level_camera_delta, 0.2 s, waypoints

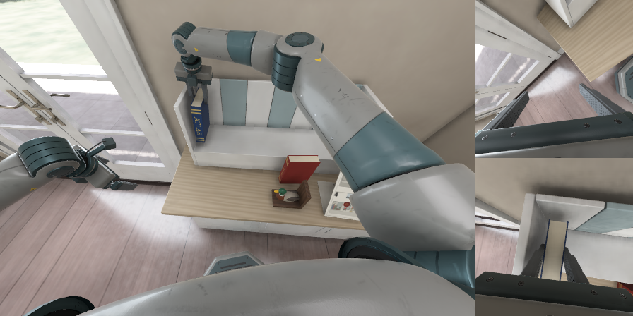R -170 413 648, -6 96 27, 99 9 -7, 44. L -430 493 303, -18 90 40, 76 39 -52, 128. Base. Camera 1524, 0 79 61, 100 0 0

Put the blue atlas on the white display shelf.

R494509499500500500490 L500500500500500500500 B500500500
